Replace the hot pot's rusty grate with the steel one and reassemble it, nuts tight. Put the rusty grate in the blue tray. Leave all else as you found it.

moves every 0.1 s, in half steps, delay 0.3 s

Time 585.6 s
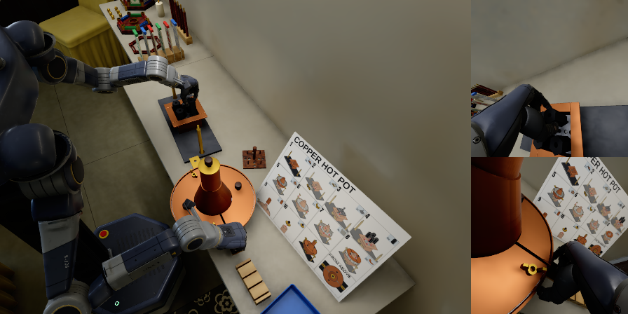C552 R495724348502600501591498541037t515511624i515583626m507543574r490540566l478539560e407678290 L454701484500600498441498419013t514474624i515434625m507455563r490457556l478458551e372681491

L498522499
L497520501
L497518501
L498512499
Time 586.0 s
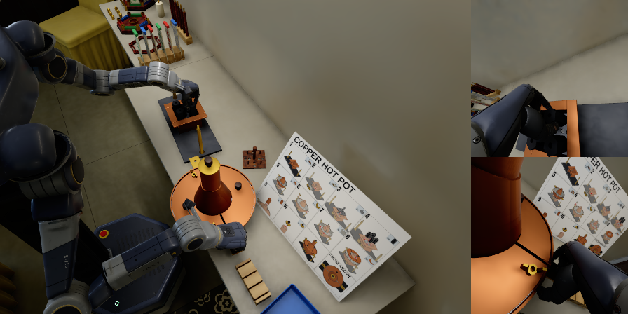C552 R495724348502600501591498541037t515511624i515583626m507543574r490540566l478539560e407678290 L454706483500600498441498419013t514474624i515434625m507455563r490457556l478458551e369682490

hold
L497502501
hold
Lt501489498i502510498
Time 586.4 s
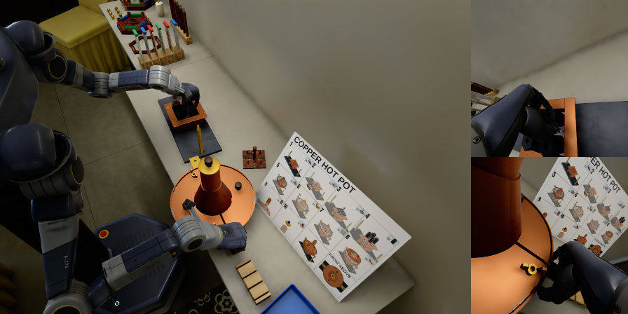C552 R495724347502600501591498541037t515511624i515583626m507543574r490540566l478539560e407678290 L454709483500600498441499419013t514474624i515434625m507455563r490457556l478458551e368684488

Lt500496499i500503499
L497500501t500501500i500499500
Lt500502500i500498500
L497496501t500503500i500497500
L497482501t500504500i500496500
L498464499t500512500i500488500m500501505r500502503l500502504
L497444496t501511500i500488500m500501506r500503504l500501503e525476521
L495432491i500491500m500500507r500500505l501502506e531472524
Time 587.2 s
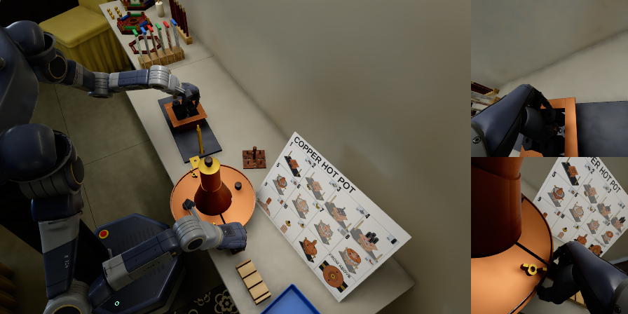C552 R495724348502600501591498541037t515511624i515583626m507543574r490540566l478539560e407678290 L454709484500600498441498419018t514477624i515431625m507455563r490457556l478458551e368684488

L482440463500508500500m500500506r500501504l501500503e523482511
L468460429500516500500m500500505r500500502l500500503e516496499
L458478407503520499500r500500502l500500502e511508490
L457494400503522499500r500500502e515512483
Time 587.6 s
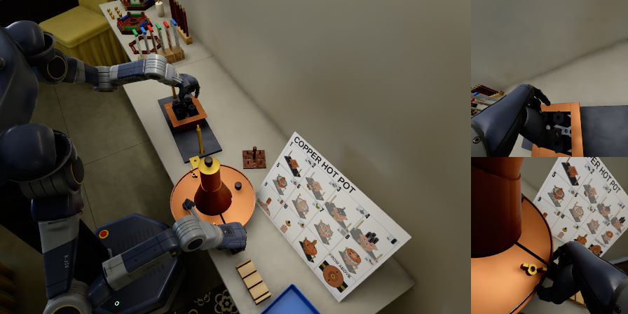C552 R495724348502600501591498541037t515511624i515583626m507543574r490540566l478539560e407678290 L453696482500600498440499420035t515488624i515419625m507456570r490459561l478460556e373680492

L468500396500522500500r500500502e528510478
L485500393500524500500m500500501r500500502l501500501e548506474
L507500393500524500500r500500502e568496470
L528502396500524500500
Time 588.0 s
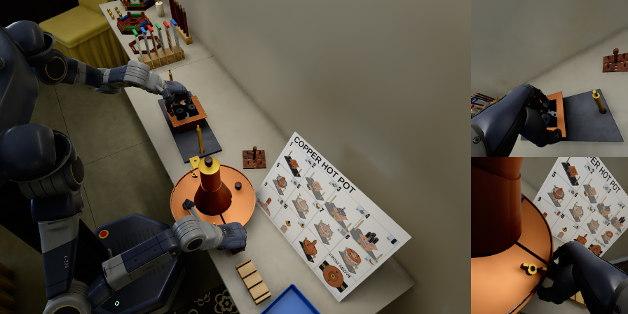C552 R495724347502600501591498541037t515511624i515583626m507543574r490540566l478539560e407678290 L445692461501600500429500430036t515488624i515418625m507456574r490459564l478460558e376680490

L546502405502524501500l500501501
L558508412500522500500
L561528420500520500500e554486466
L555550431501518498500e533494474
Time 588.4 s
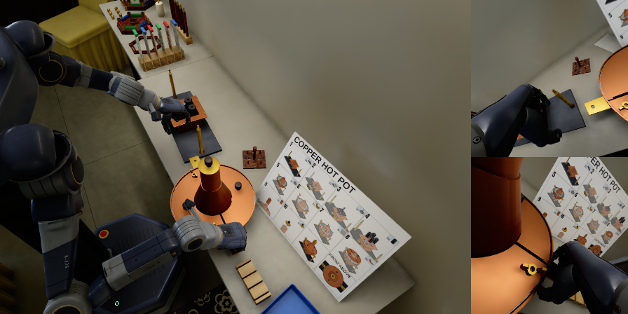C552 R495724347502600501591498541037t515511624i515583626m507543574r490540566l478539560e407678290 L449693438501600500417501444036t515488624i515418625m507456574r490459566l479460559e389680483

L538568454499514497500e502510481
L520578476499508497500e480522490
L508568493e475522497
L500548500e479516501
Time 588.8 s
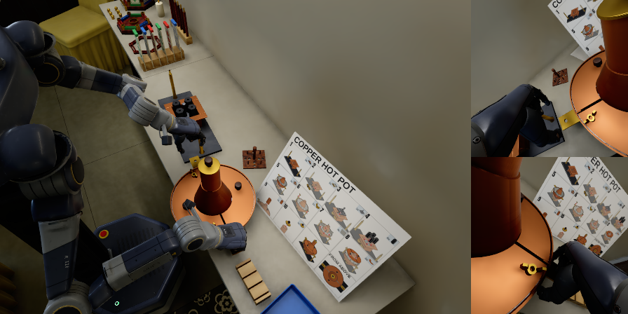C552 R495724347502600501591498541037t515511624i515583626m507543574r490540566l478539560e407678290 L461701422501600502410501457036t515488624i515418625m507456574r490459566l479461560e402677475

L497524501
L497508501
hold
hold
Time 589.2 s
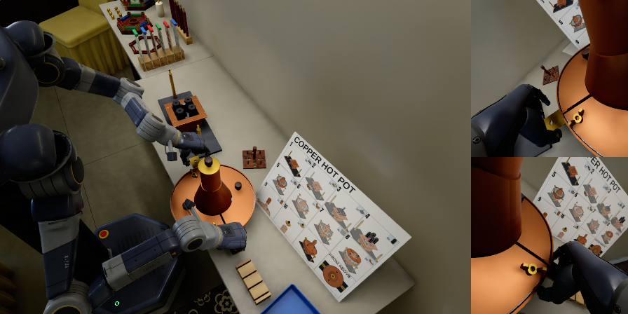C552 R495724347502600501591498541037t515511624i515583626m507543574r490540566l478539560e407678290 L463714420501600501409502459036t515488624i515418625m507456574r490459566l479461560e398681473

hold
R498496499 L497512501
R501494498 L497524501
R501492498 L497528501
L496528503
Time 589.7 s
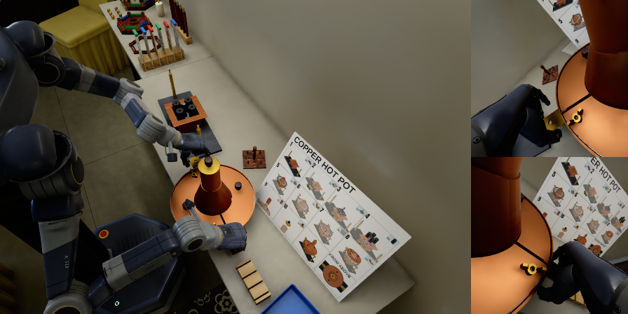C552 R495724347502600501591498541037t515511624i515583626m507543574r490540566l478539560e407678290 L463714420502600501409502459036t515488624i515418625m507456574r490459566l479461560e398682473

R500494500 L496528500498502499500
L497524501
L497512501
hold
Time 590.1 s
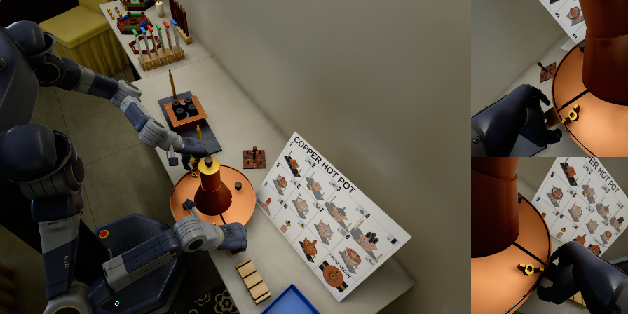C552 R496723347502600501591498541037t515511624i515583626m507543574r490540566l478539560e407678290 L463720420501600501409502459036t515488624i515418625m507456574r490459566l479461560e395684473

hold
hold
Rt500505501i501496500 Lt500495500i500505500
hold
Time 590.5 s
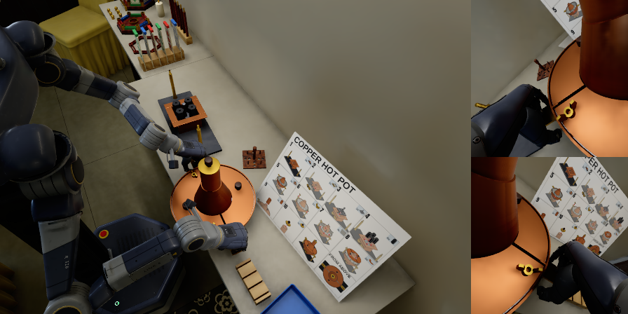C552 R496723347502600501591498541037t515511624i515583626m507543574r490540566l478539560e408677290 L463723419502600500409502459036t515488624i515418625m507456574r490459566l479461560e393685473

Rt500505500i500496499 Lt500495500i500505500
Rt500503500i500495500 Lt500496500i500505500
Rt500504500i500495500 Lt500497500i500505500
Rt500504500i500495500 Lt500497500i500505500
Rt500504500i500495500 Lt500497500i500505500
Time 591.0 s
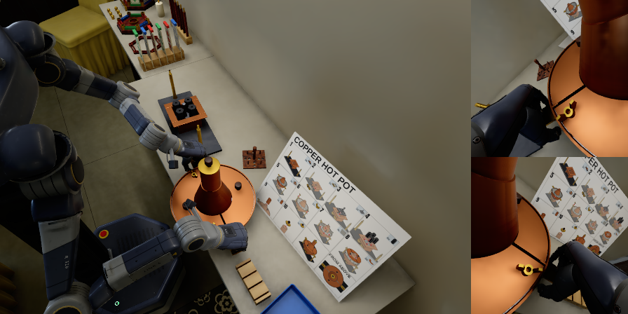C552 R496723347502600501591498541030t515516625i515579626m507543574r490540566l478539560e408678290 L463723419502600500409502459029t515484624i515423625m507456574r490459566l479461560e393685473

Rt500504500i500495500 Lt500497500i500505500
Rt500504500i500495500 Lt500496500i500505500
Rt500505500i500495500 Li500505500
R497498501499500502500t500505500i500495500 Lt499496500i500505500
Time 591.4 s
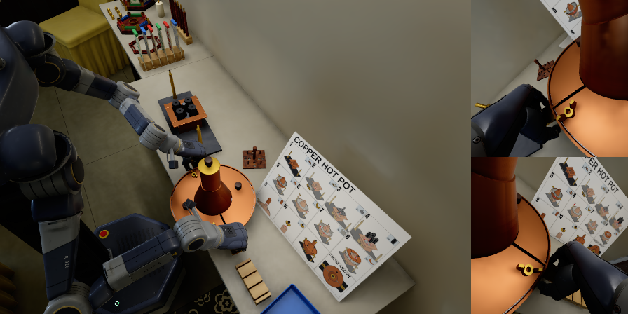C552 R496723347502600501591498541023t516520625i515572625m507543574r490540566l478539560e408678290 L463723419502600500409502459022t515480624i515429625m507456574r490459566l479461560e393685473

Rt500505500i500495500 Li500505500
Rt499505500i500495500 Lt500496500i501505500
Rt499500500i500494500 L497500501t500496500i500500499
Rt500508498i501493498l500500499 Lt500496500i500499499
